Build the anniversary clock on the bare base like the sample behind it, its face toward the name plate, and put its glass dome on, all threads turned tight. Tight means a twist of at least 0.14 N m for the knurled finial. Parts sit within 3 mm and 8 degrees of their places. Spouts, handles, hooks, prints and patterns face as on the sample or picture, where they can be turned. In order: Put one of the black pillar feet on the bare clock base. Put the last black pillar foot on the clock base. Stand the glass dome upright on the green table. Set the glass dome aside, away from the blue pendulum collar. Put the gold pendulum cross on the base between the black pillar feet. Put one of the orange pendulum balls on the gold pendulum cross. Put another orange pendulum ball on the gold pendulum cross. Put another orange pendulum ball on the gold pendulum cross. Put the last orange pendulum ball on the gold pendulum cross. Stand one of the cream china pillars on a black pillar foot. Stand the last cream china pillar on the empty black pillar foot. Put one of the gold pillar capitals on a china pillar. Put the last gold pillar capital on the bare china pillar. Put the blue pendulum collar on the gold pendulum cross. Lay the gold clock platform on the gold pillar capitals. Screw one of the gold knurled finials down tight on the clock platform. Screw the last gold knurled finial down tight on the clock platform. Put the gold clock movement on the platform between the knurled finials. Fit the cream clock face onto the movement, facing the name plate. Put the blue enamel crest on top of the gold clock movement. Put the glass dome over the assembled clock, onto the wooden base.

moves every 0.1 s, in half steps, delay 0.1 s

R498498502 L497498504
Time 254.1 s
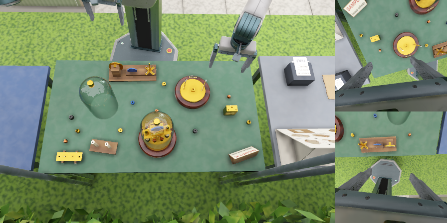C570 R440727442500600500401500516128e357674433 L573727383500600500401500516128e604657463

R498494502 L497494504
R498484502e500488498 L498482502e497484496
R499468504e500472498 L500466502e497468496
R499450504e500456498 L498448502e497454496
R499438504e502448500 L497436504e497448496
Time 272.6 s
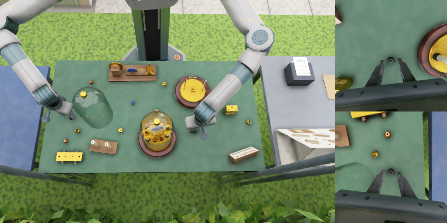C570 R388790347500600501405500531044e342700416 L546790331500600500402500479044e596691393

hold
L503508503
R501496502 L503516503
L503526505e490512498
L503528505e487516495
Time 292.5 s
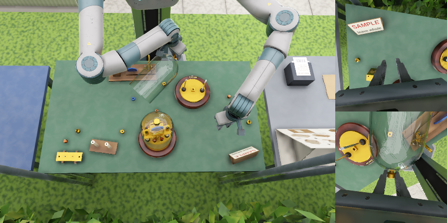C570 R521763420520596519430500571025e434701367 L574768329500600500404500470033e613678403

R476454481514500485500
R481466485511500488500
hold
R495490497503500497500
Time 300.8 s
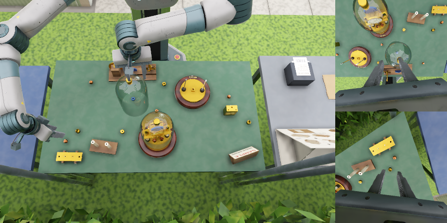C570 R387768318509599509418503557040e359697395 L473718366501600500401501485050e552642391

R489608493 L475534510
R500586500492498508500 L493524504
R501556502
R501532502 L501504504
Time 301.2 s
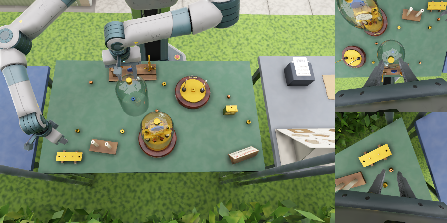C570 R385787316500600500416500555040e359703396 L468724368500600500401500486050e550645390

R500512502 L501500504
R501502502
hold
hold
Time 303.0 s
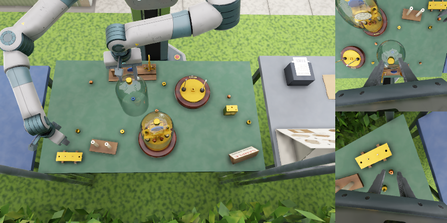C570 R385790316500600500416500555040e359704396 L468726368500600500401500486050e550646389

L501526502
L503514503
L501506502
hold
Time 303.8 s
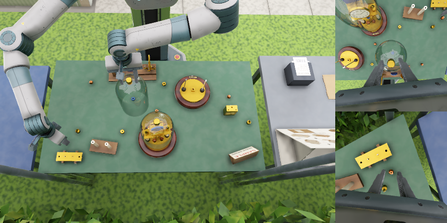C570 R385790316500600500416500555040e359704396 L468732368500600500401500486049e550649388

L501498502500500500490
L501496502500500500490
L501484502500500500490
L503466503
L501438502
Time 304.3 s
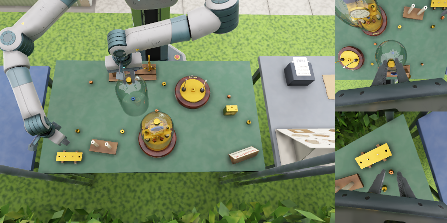C570 R385790316500600500416500555040e359704396 L468731368500600500401500486025e550649388

L503414505
L507394504
L519386505e512446524
L538388506e528446526
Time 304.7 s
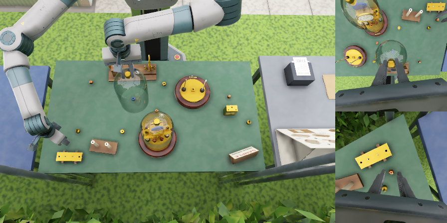C570 R385790316500600500416500555040e359704396 L469717368501600500401501486025e550643391

L556396508e545450526
L574408509e561458526
L588420510e574466525
L596430510e580474527
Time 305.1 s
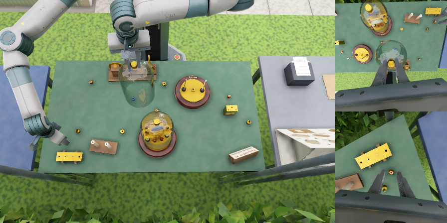C570 R385790316500600500416500555040e359704396 L479699369500600500401500486025e558633395

L600436511e584480528
L603442508e583484530
L607448503e585490530
L611458495e584498528
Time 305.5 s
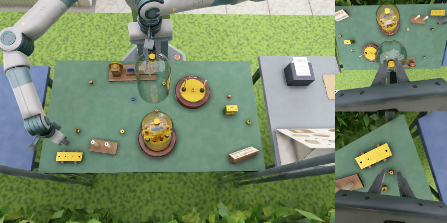C570 R385790316500600500416500555040e359704396 L496689370500600500401500486025e573628401

L612466490e582504527
L614476482e578512524
L614484476e575518523
L613492469e569524520
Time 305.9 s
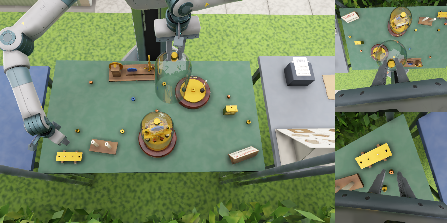C570 R385790316500600500416500555040e359704396 L516684367500600500401500486025e589628406

L610498464e561528518
L603504452e551532511
L595512442e536534503
L582522428e519536490
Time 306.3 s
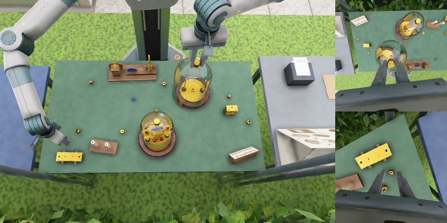C570 R385789316500600500416500555040e359704396 L537684358500600500401500486025e602634410

L572532419e505538481
L556538411e487538470
L544544408e475540462
L536552410e467542459
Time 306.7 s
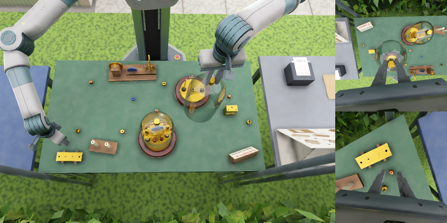C570 R385790316500600500416500555040e359704396 L547690345500600500401500486025e603639408

L530564415e465546458
L525578428e473552462
L519590443e480558466
L513598464e490558473
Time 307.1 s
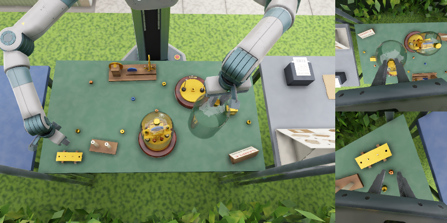C570 R385790316500600500416500555040e359704396 L552703330500600500401500486025e599646402

L504600483e501558482
L501598496e504554485
L501590504e507550489
L501572504e502540490
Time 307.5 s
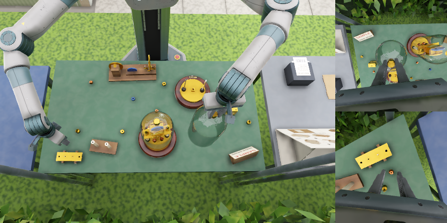C570 R385790316500600500416500555040e359704396 L554721326500600500401500486025e600656399

L501552504e500534492
L501532502e496522493
L501520504e495516495
L501508504e493508494
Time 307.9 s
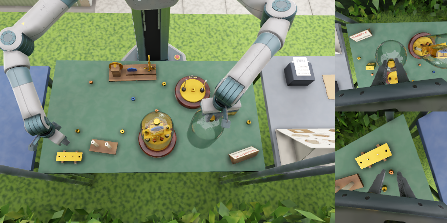C570 R385790316500600500416500555040e359704396 L554731326500600500401500486025e601662398

hold
hold
hold
L501498502500500500525
hold
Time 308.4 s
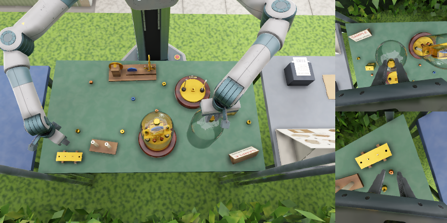C570 R385790316500600500416500555040e359704396 L554732326500600500401500486025e601663398

hold
hold
L501494502
L501480502
L501456504
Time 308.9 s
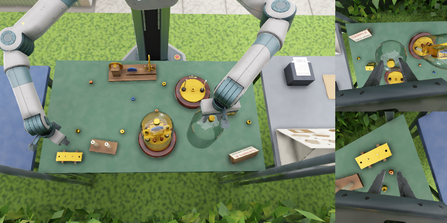C570 R385790316500600500416500555040e359704396 L553732326500600500401500486050e601663398

L500428506
L495414519
L483422543498502500500e504456516
L472446569e519462523
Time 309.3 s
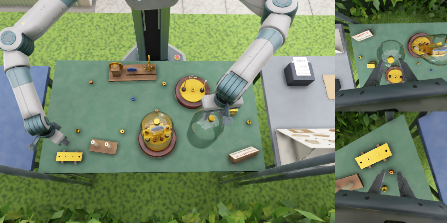C570 R385790316500600500416500555040e359704396 L553722327500600500401500486050e600658399

L465480588498502501500e530474526
L459506597
L453526602498502501500
L446536604498502500482
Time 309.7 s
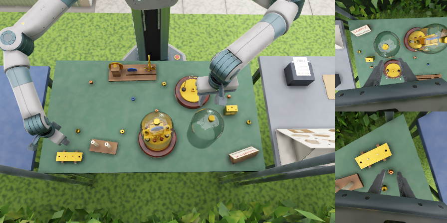C570 R385790316500600500416500555040e359704396 L547716340500600498401500487050e606652404

L442540607498502500500
L436540605498502501500
L434540605498502501500e493502494
L432540602498502501500e481502487
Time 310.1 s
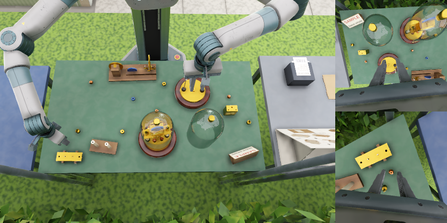C570 R385790316500600500416500555040e359704396 L537722358501600496401501488032e609653406

L431542600498502501500e473498483
L427542599498504501500
L426540597
L424538596498504501500
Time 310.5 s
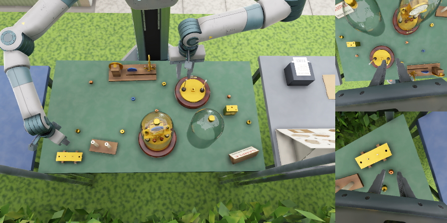C570 R385790316500600500416500555040e359704396 L524730375501600493401500490032e605652403

L426538597
L426540597498502501500
L426540597498502500500
L426542595496502499500
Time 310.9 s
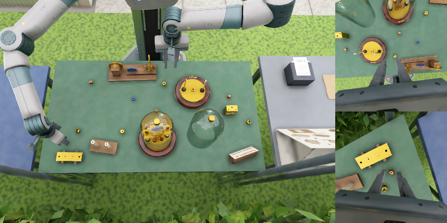C570 R385790316500600500416500555040e359704396 L511737392501600491400500491032e593652397

L426544595e384510460
L429552591498502501500e381520463
L432562586498504501500
L441576576
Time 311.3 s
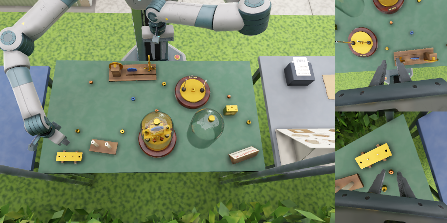C570 R385790316500600500416500555040e359704396 L497745408502599489400501492032e573653389

L451590564498502501500
L465594549
L479584532
L491564518
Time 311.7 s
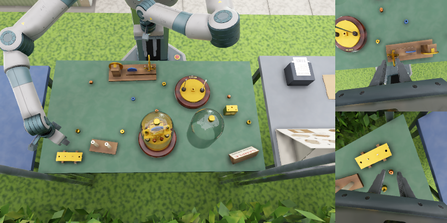C570 R385790316500600500416500555040e359704396 L488761420501599487400500494032e553664384

L498540508
L501522504
hold
hold
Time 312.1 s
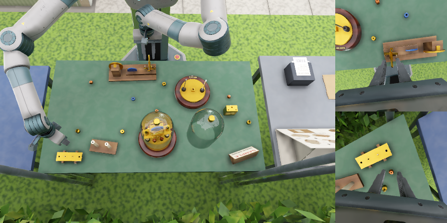C570 R385790316500600500416500555040e359704396 L486770422501599487400500494032e549673383

hold
L502512500498502500500
L500528500
L501544502
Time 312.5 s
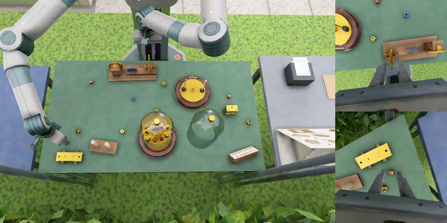C570 R385790316500600500416500555040e359704396 L486771422501599487400500494032e549673383

L500552502
L501554502e494544499
L501552502e494538499
L501540502
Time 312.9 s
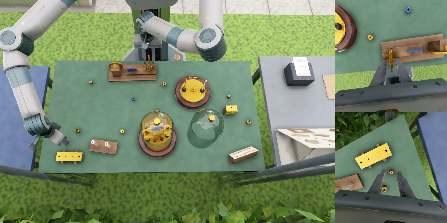C570 R385790316500600500416500555040e359704396 L486781421501599487400500495032e547681382

L501526502
L503512503
hold
hold
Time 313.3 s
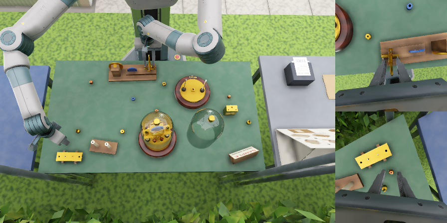C570 R385790316500600500416500555040e359704396 L486785422501599487400500495032e546685382

hold
L501498502500500500468
hold
hold
hold
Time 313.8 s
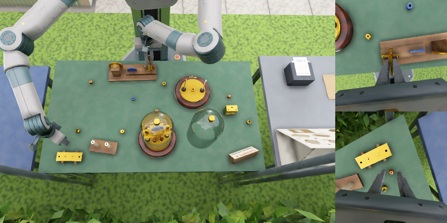C570 R385790316500600500416500555040e359704396 L486785422501599487400500495011e546685382

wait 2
L501484502
L504464501
L516434494503504497500
L534414488508510494500
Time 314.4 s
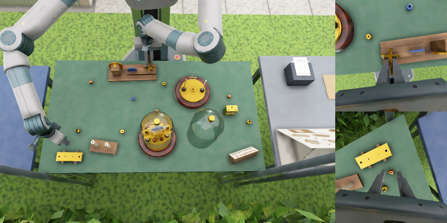C570 R385790316500600500416500555040e359704396 L486783421501599487400500495011e547683382

L562408475515518491500
L587416467519524490500
L601428460523530489500
L608436458526532488500
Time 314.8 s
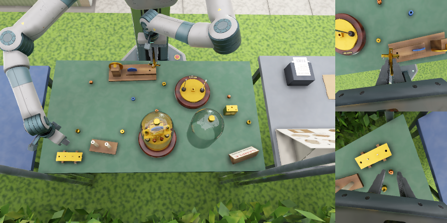C570 R385790316500600500416500555040e359704396 L495768417505600494400505504011e561668384

L606442459526534488500
L604446458528534489500
L600448457528536489500
L601448454530534489500
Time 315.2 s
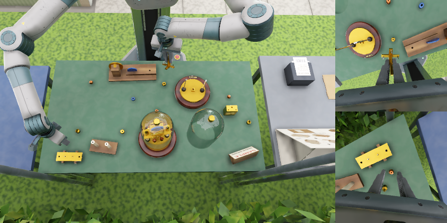C570 R385790316500600500416500555040e359704396 L514758410511599508404509525011e584659391

L600446447529534491500
L598446440531534493500
L588450440526530496500
L576458439521526497500
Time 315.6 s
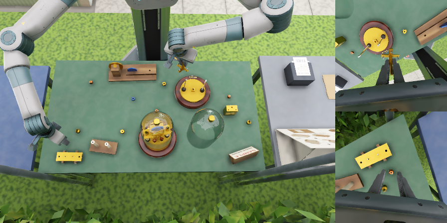C570 R385790316500600500416500555040e359704396 L531748400519595523411507546011e598657397

L562476442517520496500e509506504
L553500446515516498500e499518496
L537538462511512497500e495534488
L521574481e494550484
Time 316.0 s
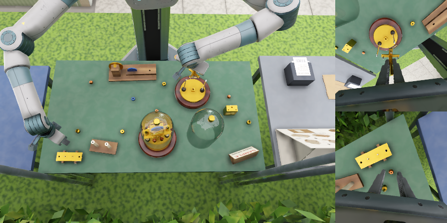C570 R385790316500600500416500555040e359704396 L543744389524591533418501557011e602658400

L510604494e487568478
L504618501e485576478
L501610502e490570483
L501590502e491558487
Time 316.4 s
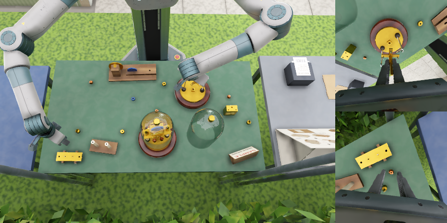C570 R385790316500600500416500555040e359704396 L546759386526590535420500560011e601669396

L500560502
L500534502
L501514502
hold
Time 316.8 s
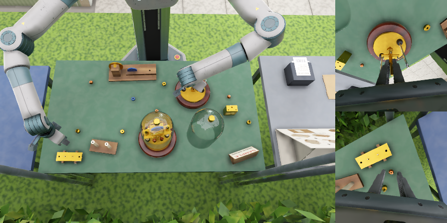C570 R385790316500600500416500555040e359704396 L546773387526590534420500560011e600677395

hold
hold
R501506502 L501506502
R501516502 L501512504
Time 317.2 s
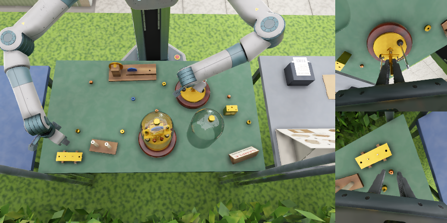C570 R385790316500600500416500555040e359704396 L546773387526590534420500560011e600677395

R501526504 L501516504
R503530503 L500514502
R501524502 L500514502
R501516502 L501514502
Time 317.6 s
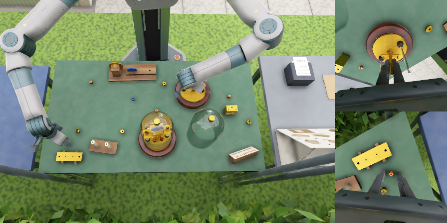C570 R385795316500600500416500555040e360706396 L546776387526590534420500560011e600679394

R501506502 L501512502
L501508502
L501504502
hold
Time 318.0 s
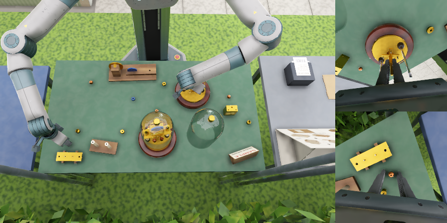C570 R385796316500600500416500555040e360707396 L546778387526590534420500560011e599681394

hold
R501496502500500500460
hold
hold
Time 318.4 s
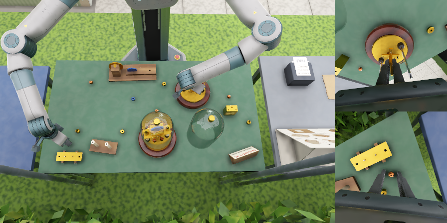C570 R385796316500600500416500555024e360707396 L546779387526590534420500560011e599681394

hold
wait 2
L501498502500500500510
L501498502500500500509
R501498502
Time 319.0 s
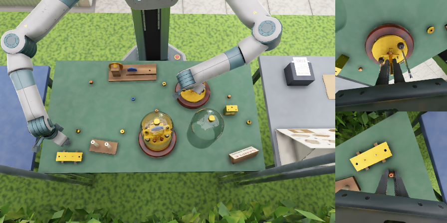C570 R385796316500600500416500555018e360707396 L546779387526590534420500560021e599681394

hold
R503490503 L501492502
R505476503500498500500 L501478502
R522456512500492500500 L501452502
R549442525500482500500 L501420502e508448508
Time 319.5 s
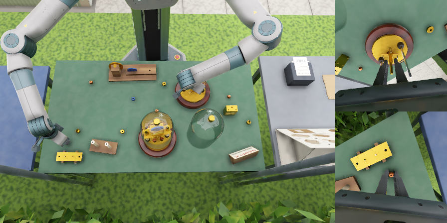C570 R385795316500600500416500555018e360707396 L546777387526590534420500560020e599680394

R576436540500472500500 L502398500500500502500e508438510
R597442550500464500500 L505392497e507436512
R604452554500458498500 L511412482498498501500e514446516
R604464552502456499500 L521440460493494502500
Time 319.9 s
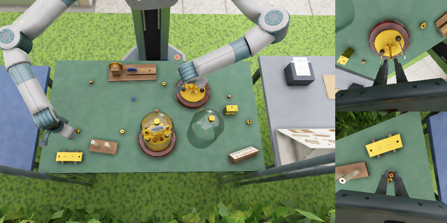C570 R396785322500600499409500542018e358702397 L546762386525591534420500560020e601670396

R601470549502454499500 L534468439486490505500
R600474546502454500500 L547484423482488508500
R597472548500454500500 L563492415477484509520
R595472547500454500500 L577496410472480511500
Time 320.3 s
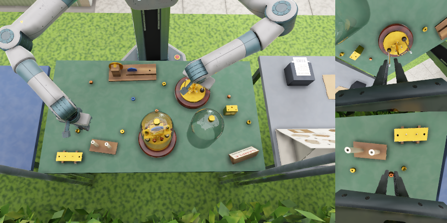C570 R414780330500600500401500515018e359701395 L551754377521593529417502556020e606665400

R595472549500454498500 L589496411469476515500e568504548
R597474550502456499500 L595494413469476517500
R602472551502456500500 L599492414471476515500
R608470553502456500500 L599492418473478516500
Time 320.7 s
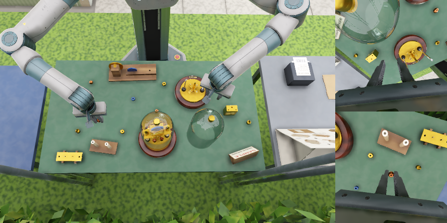C570 R431775338501600499401501487018e364701391 L565753361510598515410503544040e618666408

R612470554500458500500 L593494429478482513500
R614470556500462498500 L579494442483488508500
R615468558500470498500 L556494461490492506500
R615468558 L533494475e503504503
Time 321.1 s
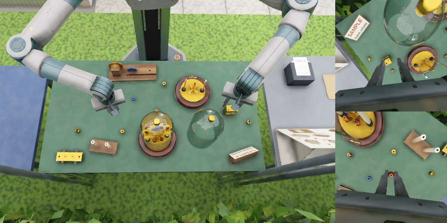C570 R450770347500600500407500462018e373700384 L582752347501600502406500533040e627669416

R615468558 L516496487e497498497
R617468557
R618468555 L502498500499500498500
R618468553e610488458
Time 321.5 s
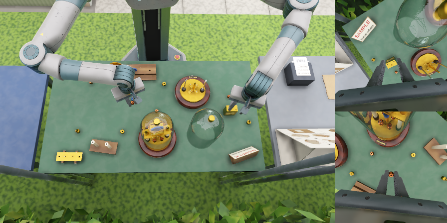C570 R471765357501600500410500455018e388700376 L586752344499600500405499531040e628669417

R619468549
R619468549500500500500
R620468547 L497498503
R621468543
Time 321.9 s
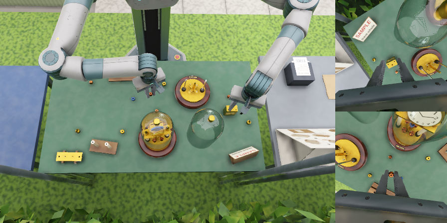C570 R493760366500600500410500456018e408697369 L587752344500600500405500531040e628668417

R618468541
R614470538
R611474535
R609478532
